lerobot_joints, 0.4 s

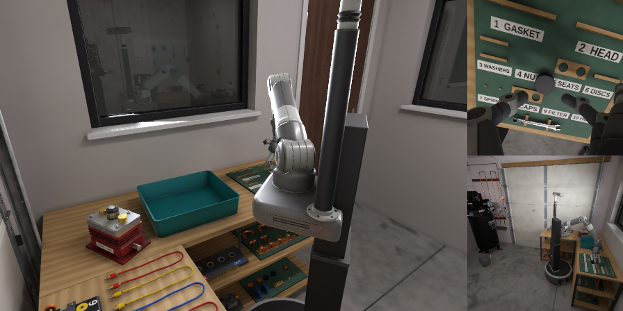R joints 63 53 -12 81 -2 55 19, 272 -608 108, 0 0 -100, -38 -92 0, 61, tips 0 -43 168, 30 125 157, 0 41 170, -30 125 157. Torso joints 835. Base. Camera -89 884 753, 37 -86 -35, -92 -40 0
{"j1.pos": 63.1, "j2.pos": 52.9, "j3.pos": -11.9, "j4.pos": 81.0, "j5.pos": -1.6, "j6.pos": 55.3, "j7.pos": 18.7, "grip.pos": 40, "thumb_x.pos": 0.0, "thumb_y.pos": -43.2, "thumb_z.pos": 167.5, "index_x.pos": 30.3, "index_y.pos": 124.7, "index_z.pos": 156.8, "middle_x.pos": 0.0, "middle_y.pos": 41.0, "middle_z.pos": 169.8, "ring_x.pos": -30.3, "ring_y.pos": 124.8, "ring_z.pos": 156.7, "t1.pos": 834.7, "forward.pos": 0.0, "left.pos": 0.0, "turn_left.pos": 0.0}

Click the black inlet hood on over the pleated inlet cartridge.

{"j1.pos": 63.2, "j2.pos": 54.9, "j3.pos": -11.7, "j4.pos": 80.5, "j5.pos": -0.7, "j6.pos": 53.5, "j7.pos": 19.1, "grip.pos": 40, "thumb_x.pos": 0.0, "thumb_y.pos": -43.6, "thumb_z.pos": 167.5, "index_x.pos": 30.3, "index_y.pos": 124.3, "index_z.pos": 157.2, "middle_x.pos": 0.0, "middle_y.pos": 40.9, "middle_z.pos": 169.9, "ring_x.pos": -30.3, "ring_y.pos": 125.5, "ring_z.pos": 156.4, "t1.pos": 834.6, "forward.pos": 0.0, "left.pos": 0.0, "turn_left.pos": 0.0}
